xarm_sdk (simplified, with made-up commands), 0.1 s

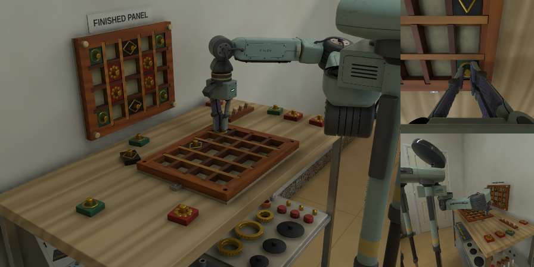R 650 -69 49, 0 1 -100, 100 -1 0, 12. Base. Camera -95 995 548, 57 -73 -38, -79 -61 -3
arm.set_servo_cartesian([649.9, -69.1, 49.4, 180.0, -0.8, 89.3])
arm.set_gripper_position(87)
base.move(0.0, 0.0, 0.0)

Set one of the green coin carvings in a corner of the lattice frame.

arm.set_servo_cartesian([649.9, -69.1, 48.4, 179.9, -0.9, 89.3])
arm.set_gripper_position(166)
base.move(-0.2, 0.0, 0.0)
